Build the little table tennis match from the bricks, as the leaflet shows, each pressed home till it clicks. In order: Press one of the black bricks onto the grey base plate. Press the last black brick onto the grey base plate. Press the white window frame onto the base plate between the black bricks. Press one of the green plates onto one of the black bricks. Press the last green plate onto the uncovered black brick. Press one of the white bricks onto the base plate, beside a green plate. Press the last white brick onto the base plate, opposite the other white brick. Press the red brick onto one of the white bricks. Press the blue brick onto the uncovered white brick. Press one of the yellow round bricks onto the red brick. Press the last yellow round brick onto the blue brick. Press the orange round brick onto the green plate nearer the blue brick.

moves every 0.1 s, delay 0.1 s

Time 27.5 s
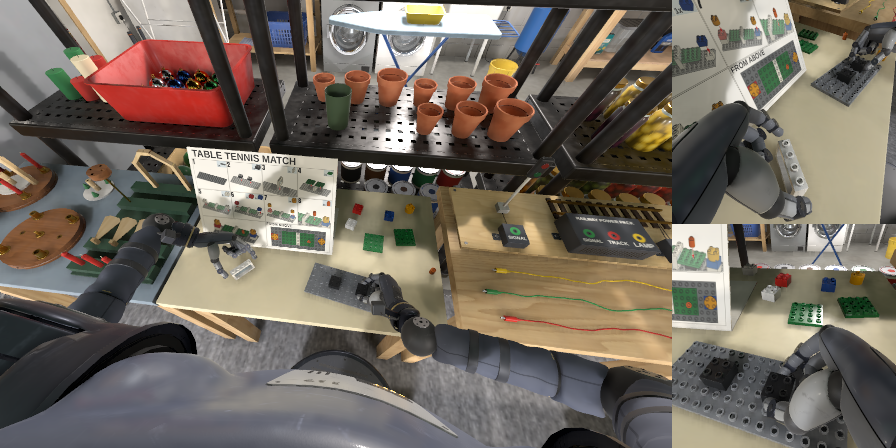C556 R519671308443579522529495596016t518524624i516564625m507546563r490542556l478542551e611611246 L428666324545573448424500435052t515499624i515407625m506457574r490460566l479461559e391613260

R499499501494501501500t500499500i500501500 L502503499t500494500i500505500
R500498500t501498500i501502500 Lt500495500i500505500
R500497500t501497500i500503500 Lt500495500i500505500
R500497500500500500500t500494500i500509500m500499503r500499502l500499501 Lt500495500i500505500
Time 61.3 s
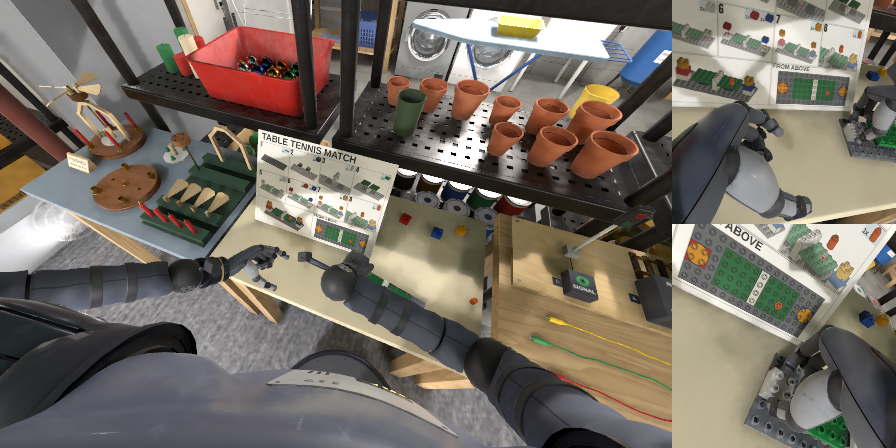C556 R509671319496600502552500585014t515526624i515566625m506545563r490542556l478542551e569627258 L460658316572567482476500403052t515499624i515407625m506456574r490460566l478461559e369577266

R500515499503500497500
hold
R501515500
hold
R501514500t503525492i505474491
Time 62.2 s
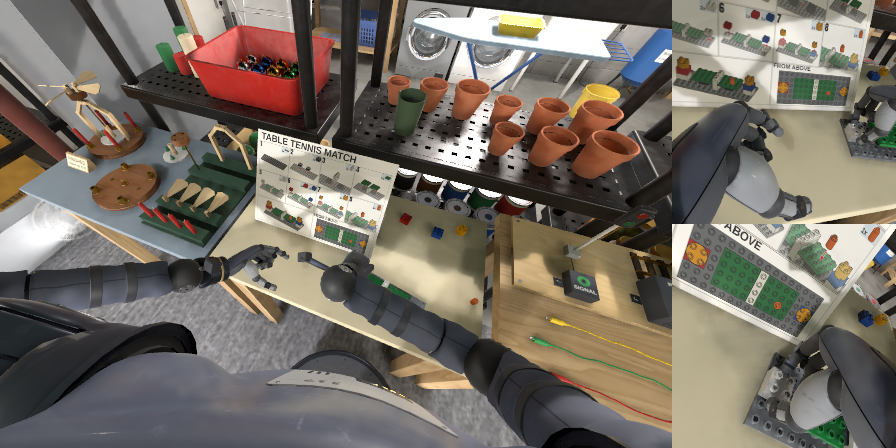C556 R509670318496600501552501585017t515525624i515569626m506545563r490542556l478542551e569628257 L460658315572567482476500403052t515499624i515407625m506456574r490460566l478461559e369577265

R500497500t500497500i500504500
R500495500t500489500i500511500m500499505r500500503l500499501
R502487500501500502500t500488500i500512500m500498507r500499504l500498505
R506479501502500504500m500498508r500498507l500499504
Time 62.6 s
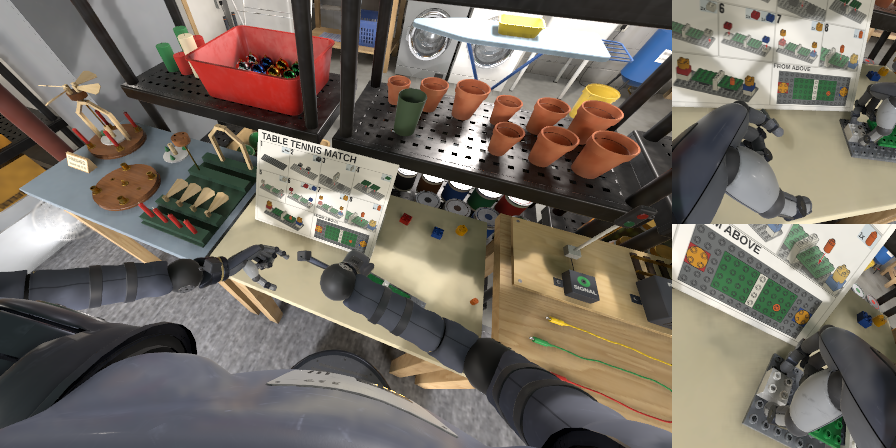C556 R509668318496600502552501585028t515518624i515577626m506544566r490542558l478541552e569627257 L460658315572567482476500403052t515499624i515407625m506456574r490460566l478461559e369577266

R517471503504500507500i500503499m500500506l500499502e524495498
R529469505506499509500r500499505l500500502e538492493
R542479508507499511500t501500500m500500502r500500502e548490483
R549494510507500512500m500500501r500500502l501500502e553488474
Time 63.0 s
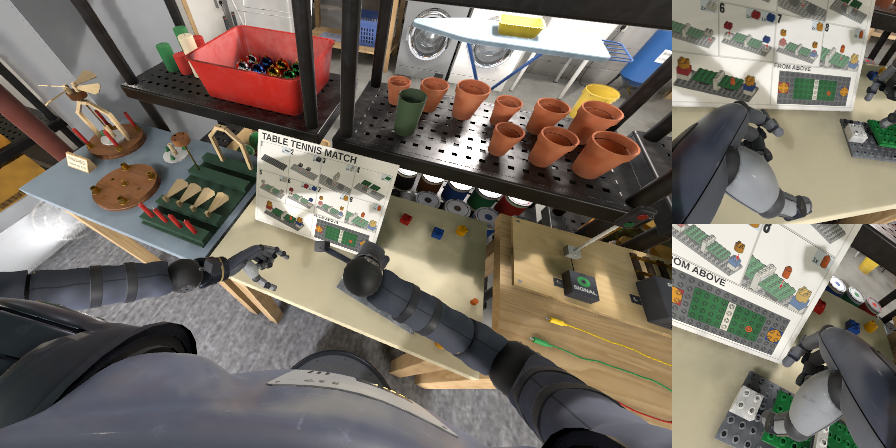C556 R518657320485598508551501586037t514511624i515582625m506544573r490540565l478540556e579626256 L460658315573566482476500403052t515499624i515407625m506456574r490460566l478461559e369577265

R551506511507500511500m500500501l501500502e552486470
R549513512506499511500e546484470
R544517518506499510500e536484476
R538517527506500510500l500499501e524486487
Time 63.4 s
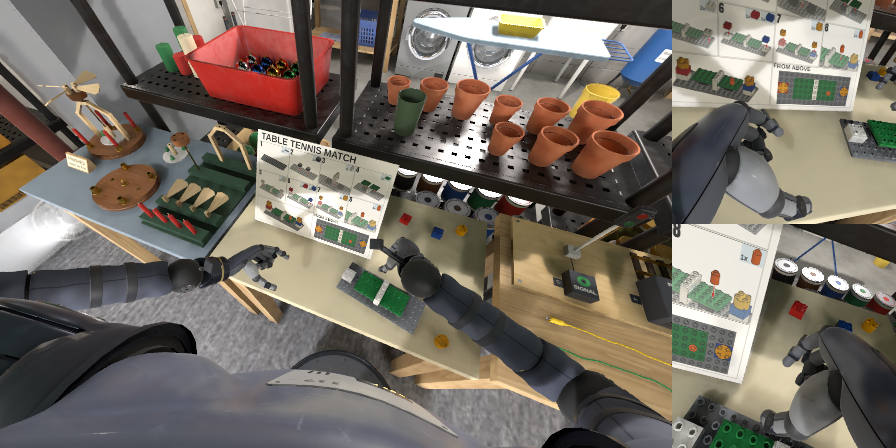C556 R538659326469593517550501586037t515511624i515582625m506544574r490540566l479540559e600620244 L460658315572567482476500403052t515499624i515407625m506456574r490460566l478461559e369577265

R529512537506500510500e512490501
R520506546506500510500e503494513
R512501550506500509500e495496522
R507499551506500508500e491497527
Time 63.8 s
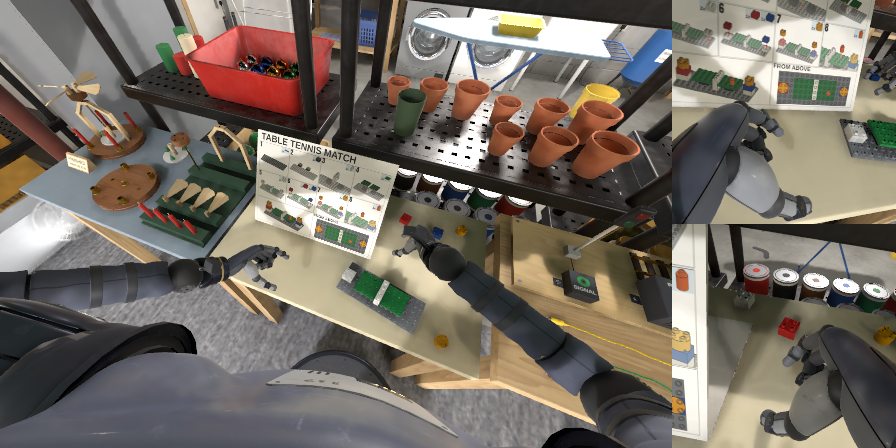C556 R549664343455586524550502587037t515511624i515582625m506544574r490540566l479539559e607615244 L460658315572567482476500403052t515499624i515407625m506456574r490460566l478461559e369577265

R503497552506500508500
R501496552505500508500
R500496552505499508500
R499498551505499507500
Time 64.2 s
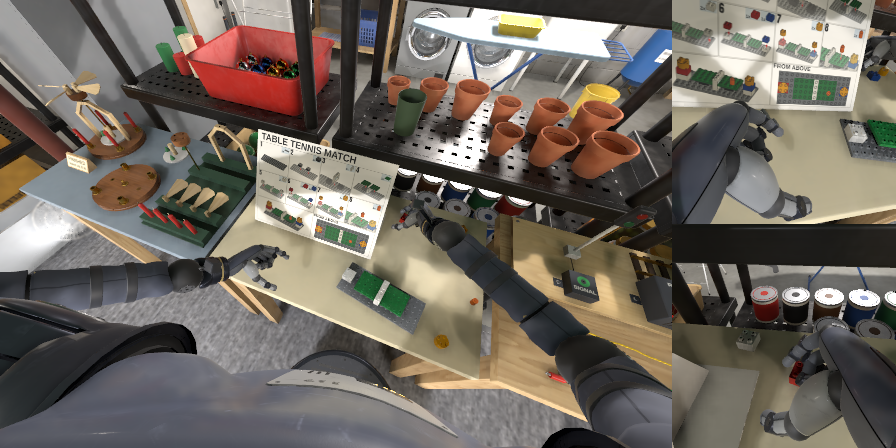C556 R550662366445578531550501587037t515511624i515582625m506544574r490540566l479539559e602614256 L460658315572567482476500403052t515499624i515407625m506456574r490460566l478461559e369577265

R497501549504500506500
R496503544504500505500e477485539
R495506534503500503500e479486533
R495508523501500502500e481490524
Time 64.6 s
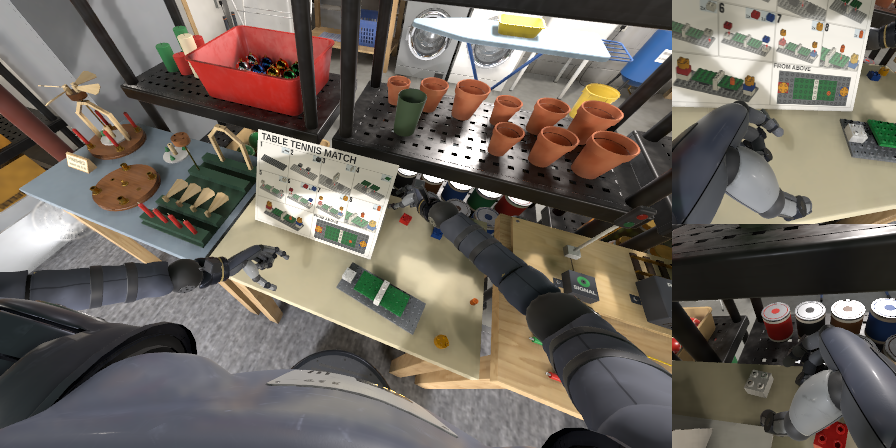C556 R550663385438570535549500587037t515512624i515582625m506544574r490540566l479539559e593609272 L460658315572567482476500403052t515499624i515407625m506456574r490460566l478461559e369577265

R496506511e487496512
Re495499504
hold
hold
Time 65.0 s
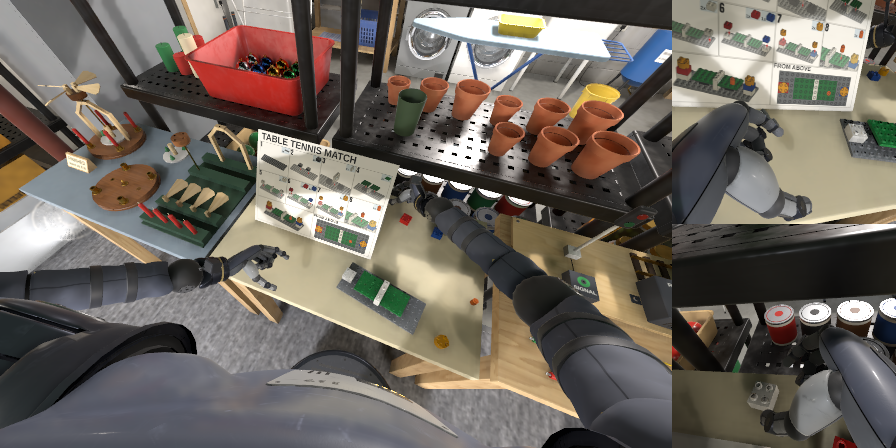C556 R549664390437569535549501587037t515512624i515582625m506544574r490540566l479539559e588606279 L460658315572567482476500403052t515499624i515407625m506456574r490460566l478461559e369577265

hold
hold
R499501500
R499501499
R499500499
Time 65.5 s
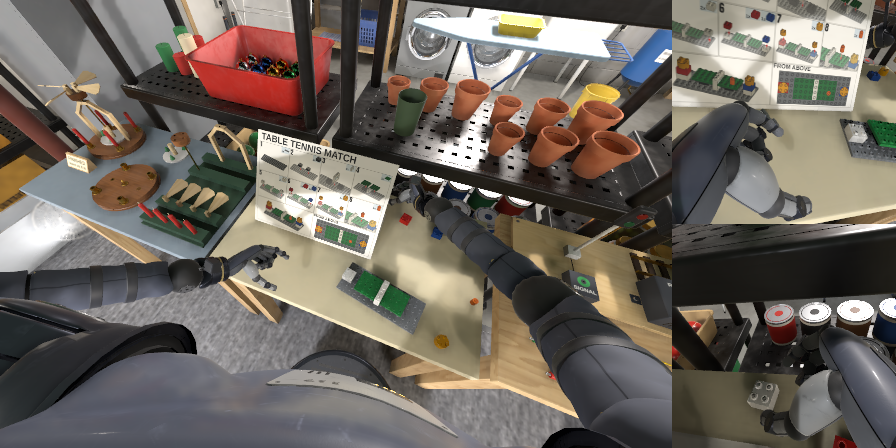C556 R548664390437570535549501587037t515512624i515582625m506544574r490540566l479539559e588606279 L460658315572567482476500403052t515499624i515407625m506456574r490460566l478461559e369577265

hold
hold
hold
R494508503t500505500i501495500
R488517507501500499500
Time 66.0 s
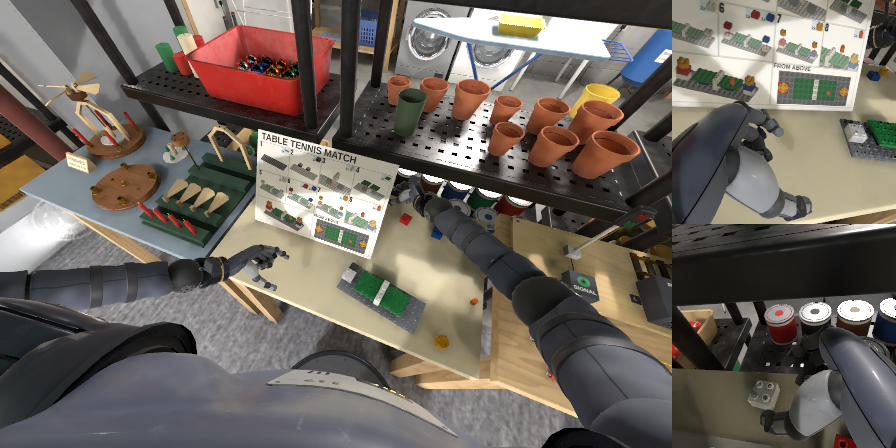C556 R548665390437570535549501587036t515512624i515582625m506544574r490540566l479539559e588606279 L460658315572567482476500403052t515499624i515407625m506456574r490460566l478461559e369577265

R484519509i500495500
R486516508t500504500i500496500
R492509505i500496500
R498503502t500504500i500496500
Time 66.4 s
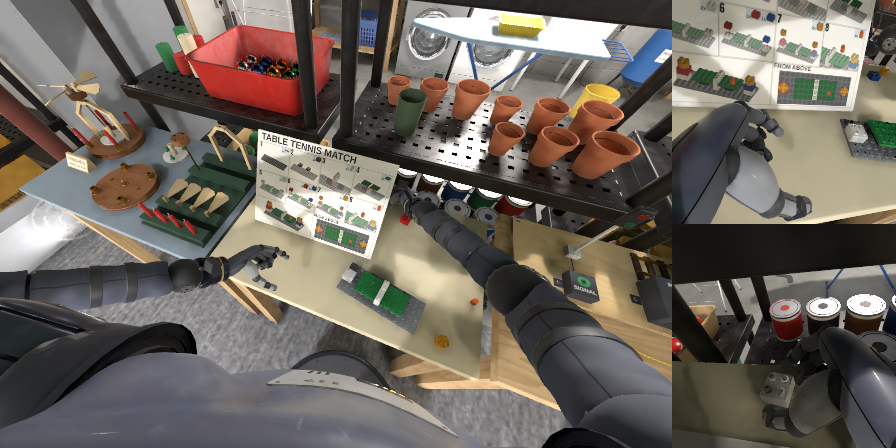C556 R542672393438570535549499587027t515517624i515576625m506544574r490540566l479539559e578606283 L460658315572566482476500403052t515499624i515407625m506456574r490460566l478461559e369577265

Rt500504500i500496500
Ri500497500
Rt500504500i500497500
Rt500504500i500497500
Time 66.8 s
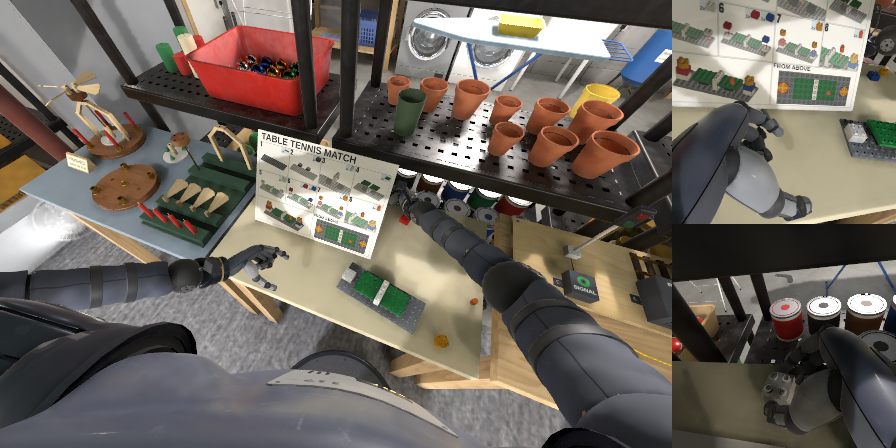C556 R542672393438570535549499587021t515522624i515571625m506544574r490540566l479539559e576605285 L460658315572567482476500403052t515499624i515407625m506456574r490460566l478461559e369577265

Ri500497500
R501499498t500504500i500497500
R508492493i500497500
R517485486t500506499i500495499
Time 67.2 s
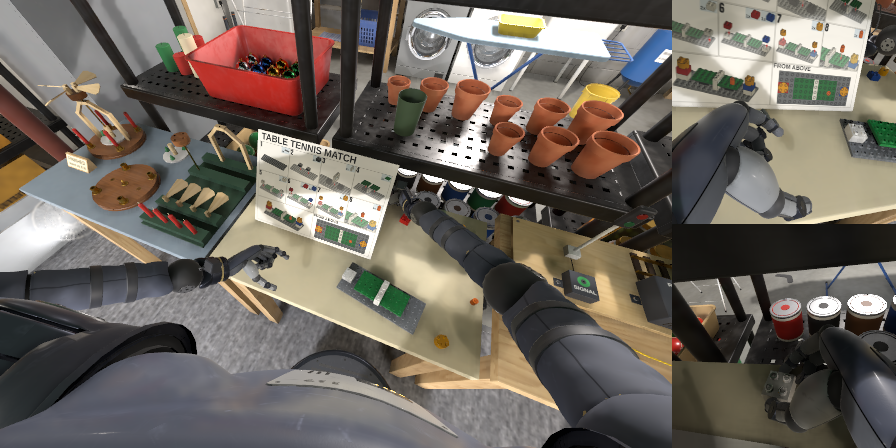C556 R542672393438570535549499587017t515525624i515569625m506544574r490540566l479539559e577605284 L460658315572566482476500403052t515499624i515407625m506456574r490460566l478461559e369577265

R523479474t501518495i502482495m500500497r500500497l500501498
R525477462t503529489i505471489l501500497e548511457
R523478454500501501500t503531488i505469488m500500497r500500497l501501497e545508453
R518481451t503531488i502468487m500500497r500500497l501501498
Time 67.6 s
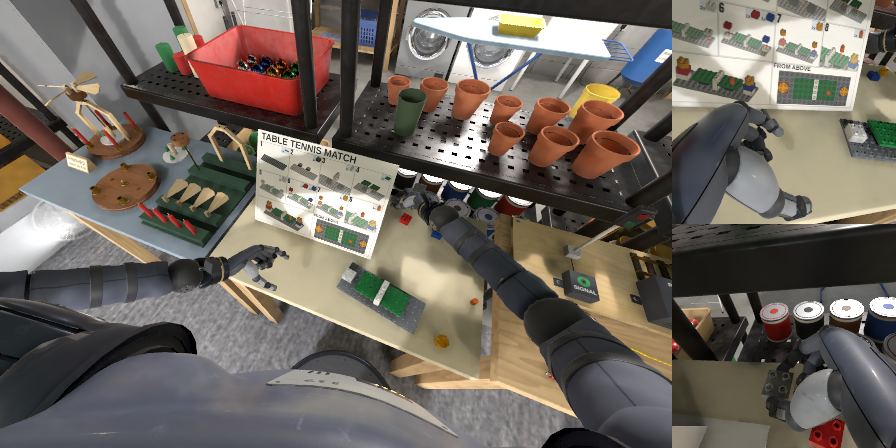C556 R552663380438570536550499587013t515528624i521568625m506544571r490540564l479539557e593610271 L460658315572566482476500403052t515499624i515407625m506456574r490460566l478461559e369577265

R514486449t506530488i499468486m500500497r500500497l501501498
R512490447m500500497r500500497l500500498
R510495446500500500500t507531488m500500497r500500497l500500498
R509499445
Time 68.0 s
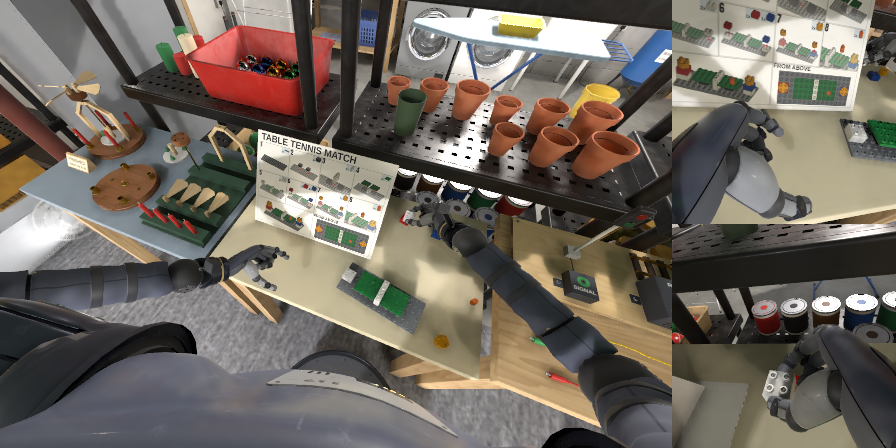C556 R559657359439570537551499586013t514528624i517568625m506544568r490540560l479540554e607613249 L460658315572566482476500403052t515499624i515407625m506456574r490460566l478461559e369577265

R508502445m500500497r500501498l500501498e518495451
R507504445500500501500e516492452
R505506445
R502506446m500501498r500501498l500501499
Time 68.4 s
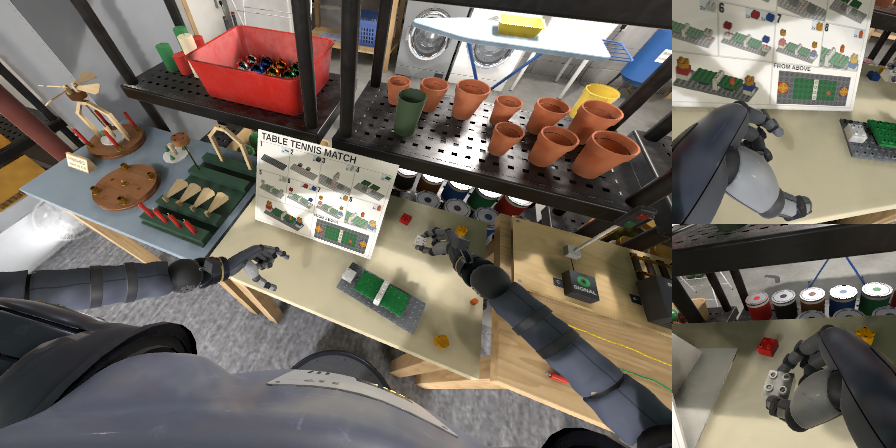C556 R563658335439570537551499586013t515528624i517567625m506544564r490541558l479541552e615611228 L460658315572566482476500403052t515499624i515407625m506456574r490460566l478461559e369577265

R498505446
R494504446499501500500
R489502446r499502499l500500499
R484502448
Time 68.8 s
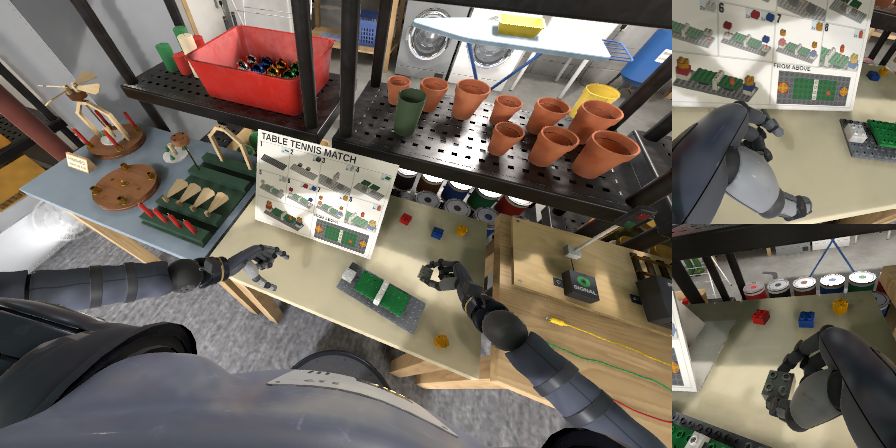C556 R562659312439570537552500585014t515528624i517567625m506545563r490542556l478542551e615608206 L460658315572566482476500403052t515499624i515407625m506456574r490460566l478461559e369577265

R482508453e480496455
R484515459e476498461
R489519472500500501500e478502473
R495520486t506531488e483506486
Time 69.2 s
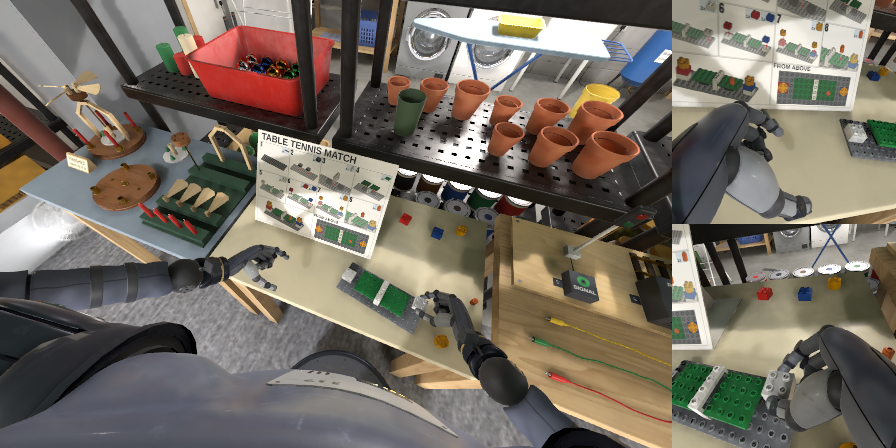C556 R555664293439570537552500585014t515528624i517567625m506545563r490543556l478542551e607606187 L460658315572566482476500403052t515499624i515407625m506456574r490460566l478461559e369577266

R498514496e491505496
Re498502500
hold
hold
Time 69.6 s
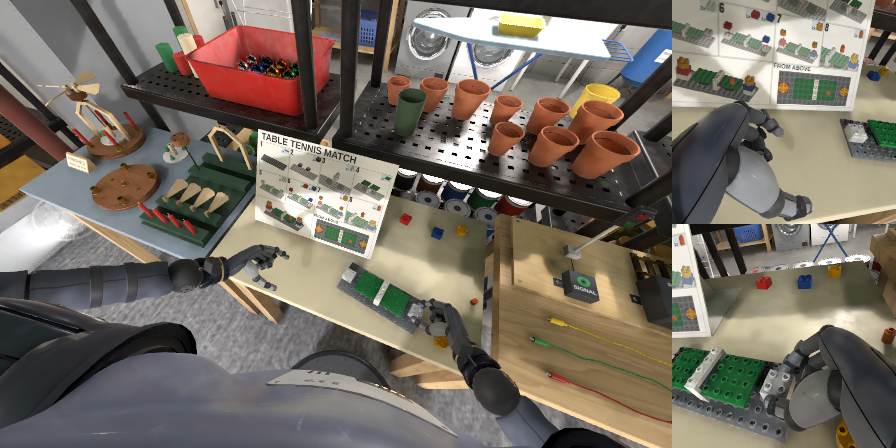C556 R554668290439570537552500585014t518527624i517567625m506545563r490543556l478542551e602608183 L460658315572567482476500403052t515499624i515407625m506456574r490460566l478461559e369577265

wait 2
R501500500
R501499501
Rt502532487i504469487
R500500500
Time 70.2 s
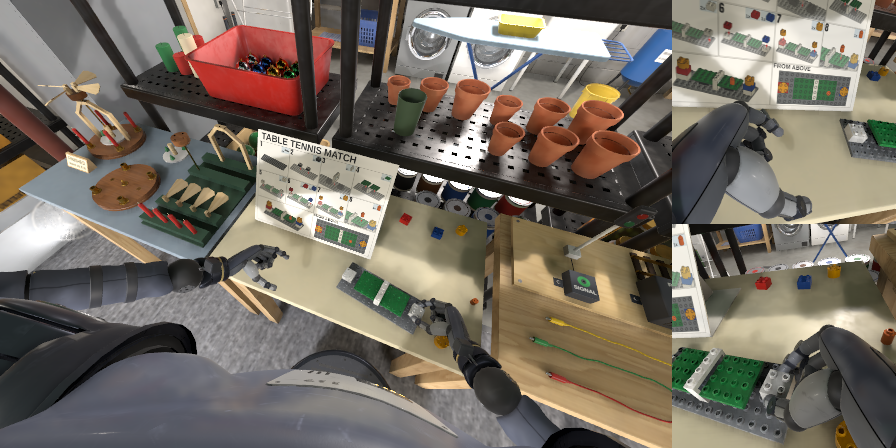C556 R554668291439570537552500585014t519527624i516567625m506545563r490543556l478542551e603608183 L460658315572567482476500403052t515499624i515407625m506456574r490460566l478461559e369577265

hold
hold
R500502499503497497500
R500503498505493494500t501531487
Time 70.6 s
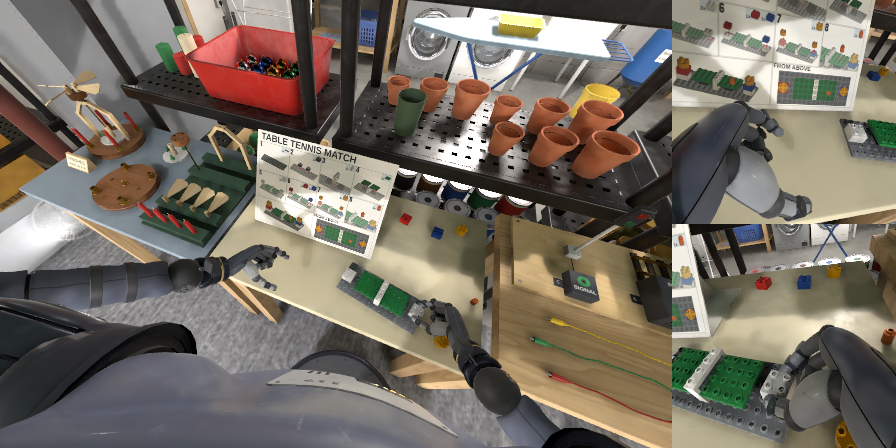C556 R554668291439570537552499586014t519527624i515567625m506545563r490543556l478542551e603608183 L460658315572567482476500403052t515499624i515407625m506456574r490460566l478461559e369577265

R500503498
R500502499
R500503500
R500504500t500531488
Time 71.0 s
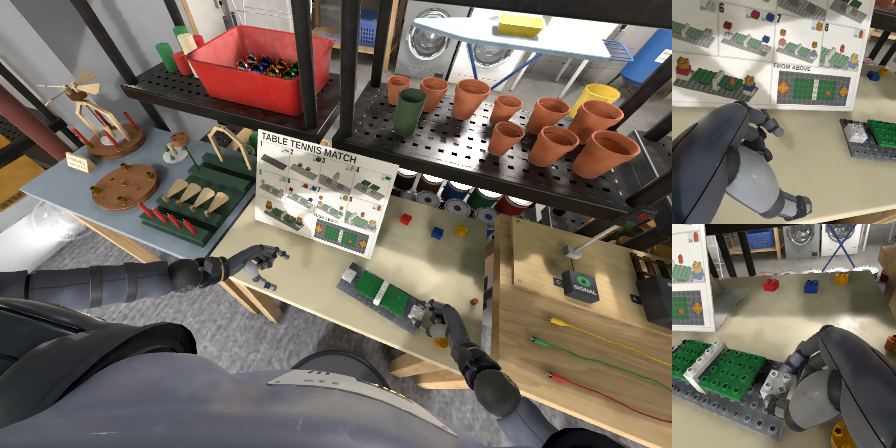C556 R554669290440571537546494588014t518527624i515567625m506545563r490543556l478542551e603608183 L460658315572567482476500403052t515499624i515407625m506456574r490460566l478461559e369577265

R500503501
hold
hold
R499501500
R499501499
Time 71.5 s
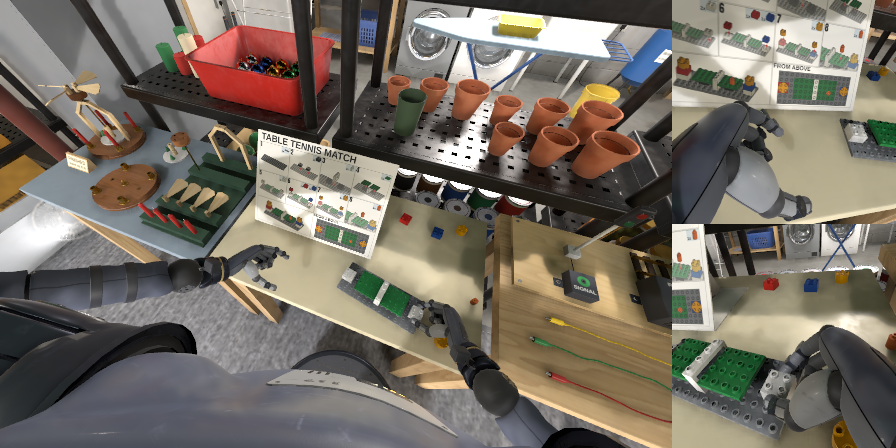C556 R554670290440571537547494588014t518527624i515567625m506545563r490543556l478542551e602608183 L460658315572567482476500403052t515499624i515407625m506456574r490460566l478461559e369577266

R500501498t499531488
R501501499
hold
hold
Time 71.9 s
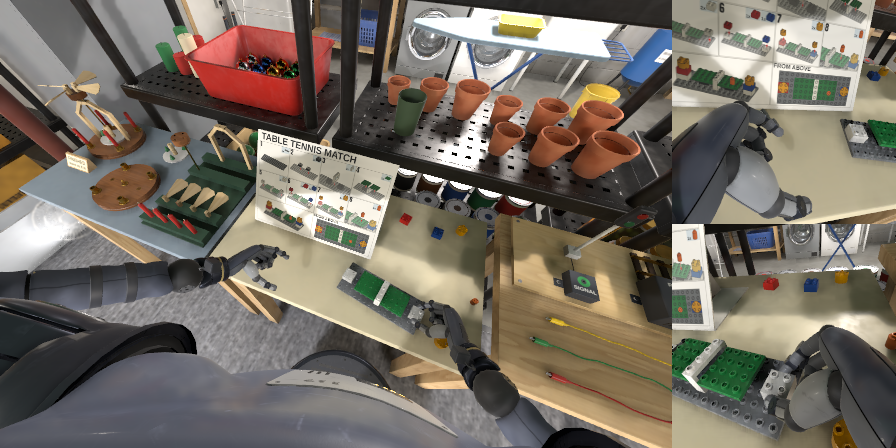C556 R554670290440571537547493588014t518527624i515567625m506545563r490543556l478542551e602608183 L460658315572566482476500403052t515499624i515407625m506456574r490460566l478461559e369577265

R500502500
R500506500
R500509500
R500511500t498531488i506468487
R500511500500500499500
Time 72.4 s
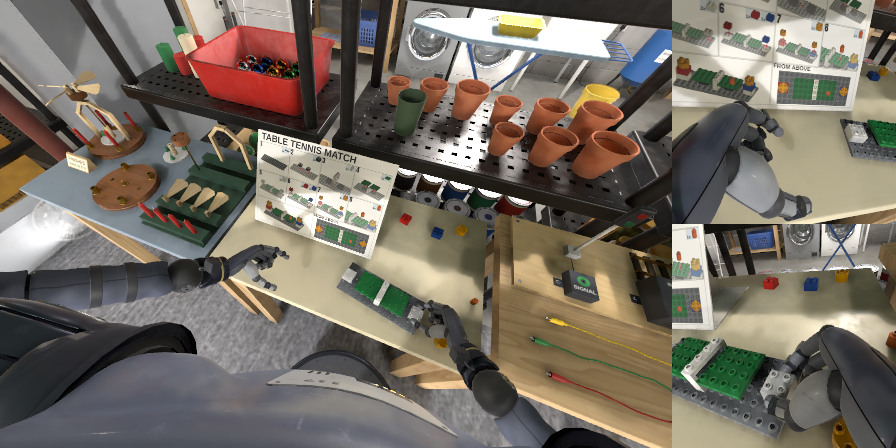C556 R554671290440571537547493588014t518527624i515567625m506545563r490543556l478542551e601609183 L460658315572567482476500403052t515499624i515407625m506456574r490460566l478461559e369577266

R500511500502500498500
R500511500504500496500t501532487i506470487
R500511500
hold
